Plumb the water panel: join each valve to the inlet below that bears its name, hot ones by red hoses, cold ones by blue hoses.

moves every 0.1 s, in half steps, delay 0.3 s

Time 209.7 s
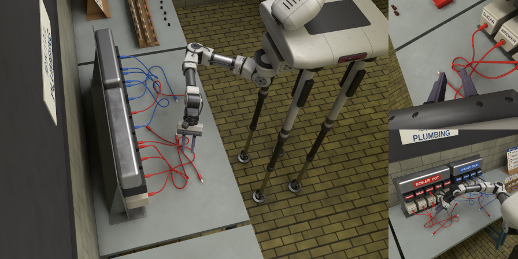C555 R506871472498577437400500502030e507841598

R530548484502462499500
R525552487502462499500
R522558489500462500500
R515562493500466500500
R509564497500478500500
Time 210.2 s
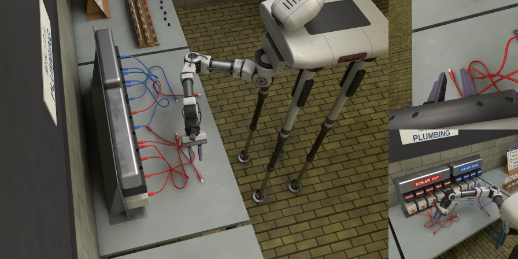C555 R516882466520578440405500468030e506851590

R504558499500490500500
R502546499500496500500
R498532501
R498516501
hold
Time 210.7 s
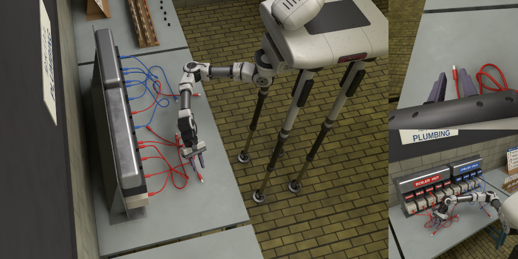C555 R519897465533577445414500449030e507861587

R500500500
hold
R504506499500502500500
R506522494500504500500
R509536489498506501500
R507540489498506501500
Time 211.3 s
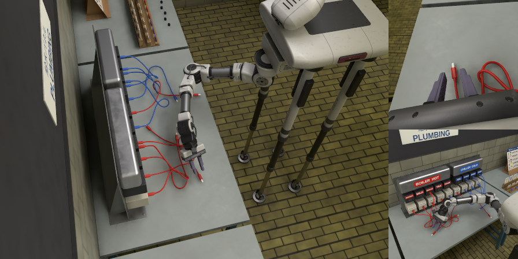C555 R519901464532577445414500449030e507862587

R506536494
R504528499500502500500
R500520500
hold
hold
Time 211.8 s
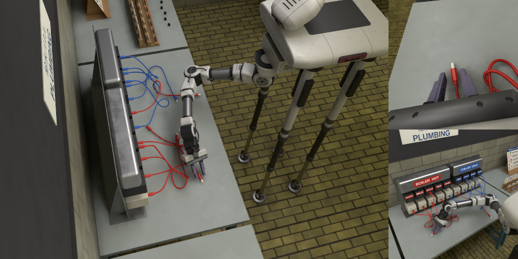C555 R520910463530577444412499452030e508866586

R500502500500502500470
hold
R500502500500500500500
hold
hold
hold
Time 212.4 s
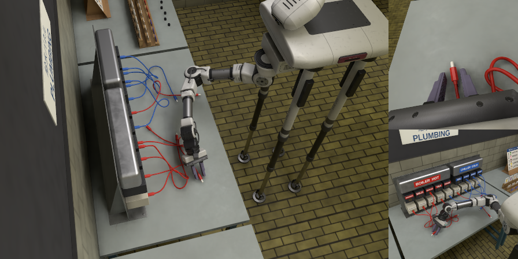C555 R520910463530577443412500453030e508867587

hold
R500480500500502500500
R502452499502506499500
R509426501499518498500e494468513
R517412501497530499500
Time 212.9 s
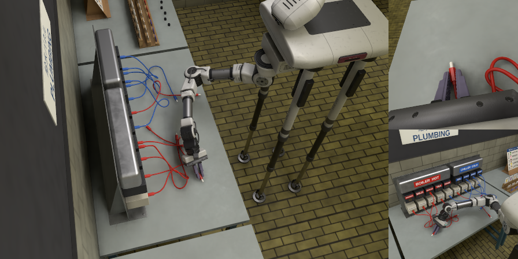C555 R520910463530577443412500453012e508866587

R522406503496538499500
R528400503496538499500
R534398506495540497500
R536398507497540497500
R535400505497540499500
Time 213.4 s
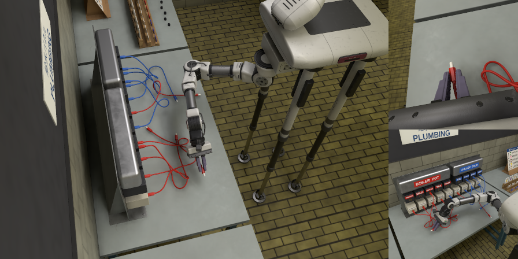C555 R524890463517576437403500474012e506854590

R533402504497540499500
R527408504496540499500
R518416504496540499500
R507428502496540499500
R496438499497540499500
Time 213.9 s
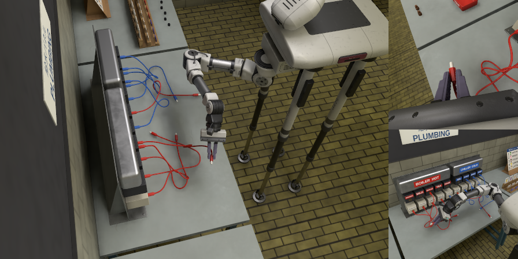C555 R532864465494574433400500509012e505835587

R478450497498542501500
R460460494498542501500
R442478492496540501500
R427494488496540501500
R410512488499540503500
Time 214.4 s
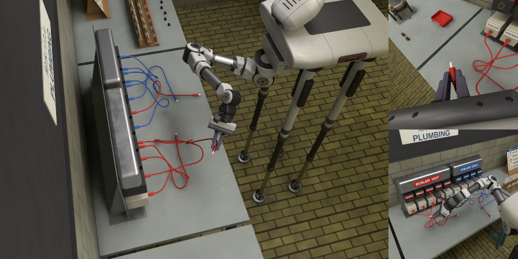C555 R531848465470572438410500544012e506819580

R398524485499540503500
R392534485499540503500
R389538484499538503500
R389540484499536503500
R389542484499536503500
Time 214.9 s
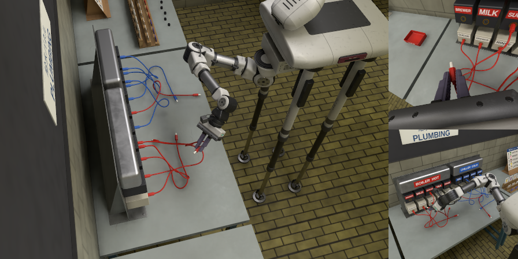C555 R506850461447570453434501575012e507817574

R394540484499536503500
R402534484499534503500
R417526483499530503500
R430522485499526503500
R446516488501518502500
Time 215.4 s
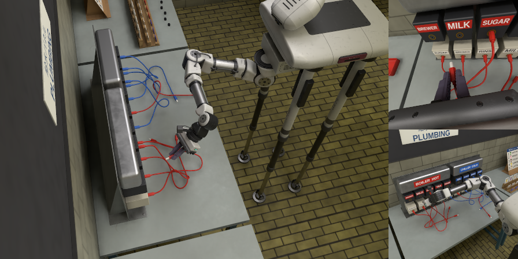C555 R479860457433569471461501592012e506821563

R458510493
R475504495
hold
hold
R500500500500502500500
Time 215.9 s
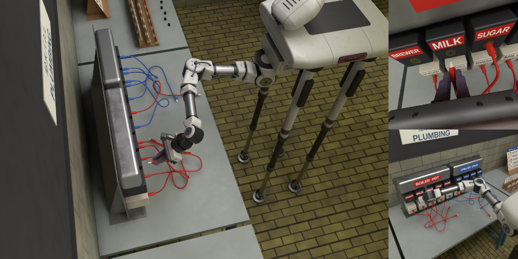C555 R466863454429568481474500597012e506824556

R500500500
R500500500500500500500
hold
R493500498
R486500496
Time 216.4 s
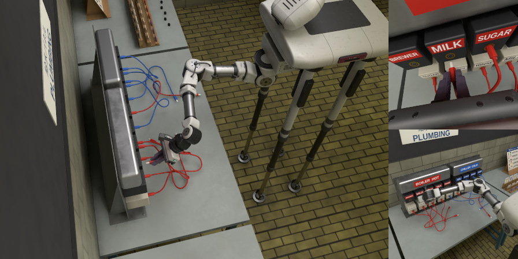C555 R466863454429568481474500597012e506824556

R482502496
R484500495
R486502496
R488502496
R486502496
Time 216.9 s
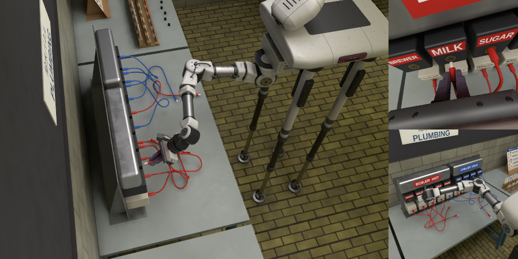C555 R463863453429568481474500597012e506825555

R482500496
R486500496
R489500497
hold
hold
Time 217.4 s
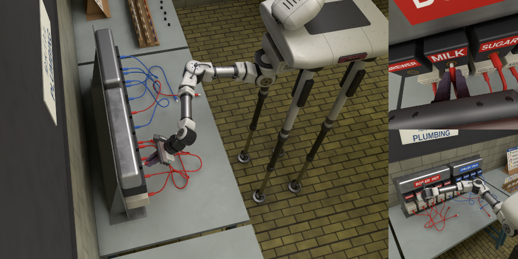C555 R460863452430569481474500597012e507825554

hold
R489500497
R484500495
R479500494
R479500494
R477500493
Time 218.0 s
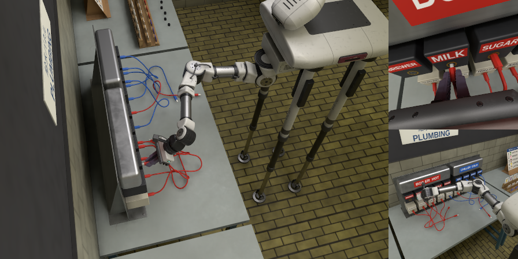C555 R459863452430569481474500597012e507825554

R472500492
R470502491
R465502490
R461502490
R458502488
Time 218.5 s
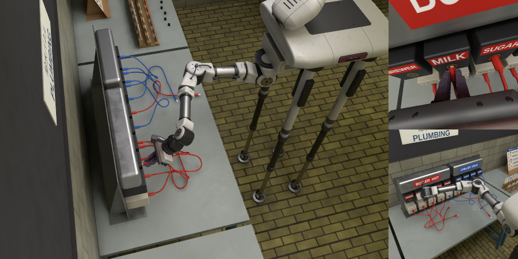C555 R459863452431570482475500597012e507825552

R461502490
R456502489
R495508497500500500500
R495508497500500500500
hold
